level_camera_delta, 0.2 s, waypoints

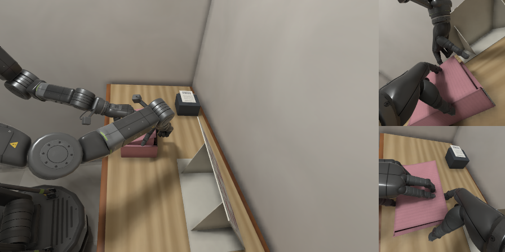R -40 606 601, -29 95 -5, 44 18 88, 96, tips 15 -13 123, 22 101 126, 6 106 125, -10 40 66, -21 40 60. L -121 614 643, 46 88 8, -87 47 -14, 96, tips 15 14 122, 24 -106 124, 6 -108 125, -10 -41 66, -21 -39 60. Base. Camera 716, 12 65 75, 98 -19 0

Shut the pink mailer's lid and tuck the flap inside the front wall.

R511486495501502494500t500500500i501494502m500500500r500500500l500500500 L500502501500500502491t498492502i500500500m500510502r500500500l500500500 B500500500
